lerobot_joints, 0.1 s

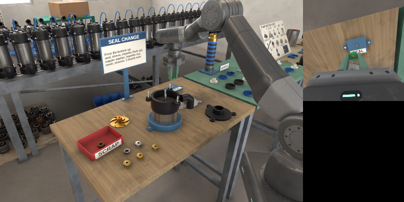R joints 51 62 41 0 77 -2, 445 -588 86, 1 0 -100, -76 -65 0, 26. Torso joints 376. Camera 400 492 534, 13 -86 -49, -99 -15 -1
{"j1.pos": 51.5, "j2.pos": 62.1, "j3.pos": 41.0, "j4.pos": 0.2, "j5.pos": 76.5, "j6.pos": -2.0, "grip.pos": 24, "t1.pos": 375.9}

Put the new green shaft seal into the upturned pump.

{"j1.pos": 48.9, "j2.pos": 54.9, "j3.pos": 49.0, "j4.pos": 0.2, "j5.pos": 75.9, "j6.pos": -3.4, "grip.pos": 0, "t1.pos": 375.8}
